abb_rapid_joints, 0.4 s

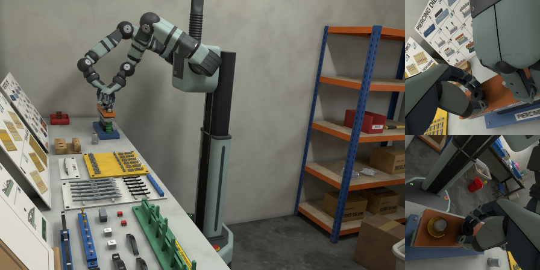R joints 118 3 8 76 -36 -68 -113, 471 -107 138, 1 0 -100, -83 55 -1, 27, tips 13 19 105, 20 58 106, 5 59 105, -8 34 56. L joints 125 -14 51 104 63 4 43, 472 -6 139, 0 -1 -100, -93 -36 1, 26, tips 13 -20 104, 20 -58 106, 5 -59 105, -8 -34 55. Torso joints 800. Base. Camera 734 1629 470, -41 -87 -26, -91 40 8
T_ROB_R: MoveAbsJ [117.9,3.2,8.5,75.9,-35.5,-68.4,-112.8], vmax, fine, tool0;
T_ROB_R: g_MoveTo 26.7;
T_ROB_R: Set_thumb [12.9,19.1,104.8];
T_ROB_R: Set_index [19.8,58.0,105.6];
T_ROB_R: Set_middle [5.0,58.7,105.3];
T_ROB_R: Set_ring [-8.2,33.9,55.6];
T_ROB_L: MoveAbsJ [125.0,-14.1,51.3,103.8,62.9,3.6,43.5], vmax, fine, tool0;
T_ROB_L: g_MoveTo 26.1;
T_ROB_L: Set_thumb [12.7,-19.5,104.4];
T_ROB_L: Set_index [20.2,-57.6,105.6];
T_ROB_L: Set_middle [5.2,-58.9,105.4];
T_ROB_L: Set_ring [-8.1,-33.8,55.2];
Set_torso [800.3];
Set_base [0.0,0.0,0.0];

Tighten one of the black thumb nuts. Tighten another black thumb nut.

T_ROB_R: MoveAbsJ [118.0,3.2,8.4,76.1,-35.5,-68.3,-112.8], vmax, fine, tool0;
T_ROB_R: g_MoveTo 20.8;
T_ROB_R: Set_thumb [12.8,22.1,104.5];
T_ROB_R: Set_index [19.8,53.2,105.7];
T_ROB_R: Set_middle [5.0,52.4,105.3];
T_ROB_R: Set_ring [-8.2,34.0,55.4];
T_ROB_L: g_MoveTo 7.4;
T_ROB_L: Set_thumb [13.3,-29.3,102.2];
T_ROB_L: Set_index [19.2,-50.4,104.2];
T_ROB_L: Set_middle [5.3,-53.1,103.6];
T_ROB_L: Set_ring [-8.1,-33.8,53.2];
Set_base [0.0,-0.1,0.0];
